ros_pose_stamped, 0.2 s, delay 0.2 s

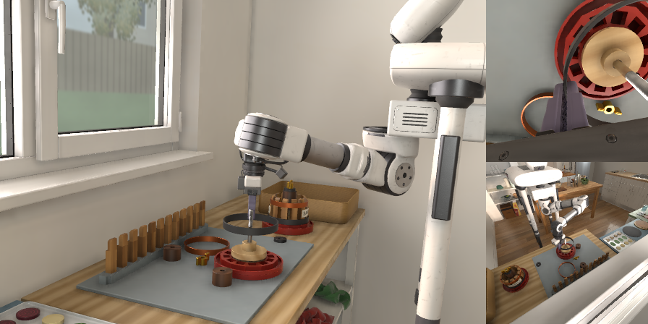R 618 -76 145, 0 0 -100, -34 94 0, 3. Base. Camera 147 1206 494, 36 -92 -14, -93 -37 5
pose: {position: {x: 0.6180, y: -0.0760, z: 0.1455}, orientation: {x: -0.173, y: 0.985, z: -0.002, w: 0.002}}
gripper: {position: 0.0034}
base: {forward: 0.0000, left: 0.0000, turn_left: 0.000}

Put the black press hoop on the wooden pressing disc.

pose: {position: {x: 0.6180, y: -0.0756, z: 0.0786}, orientation: {x: -0.173, y: 0.985, z: 0.001, w: 0.001}}
gripper: {position: 0.0003}
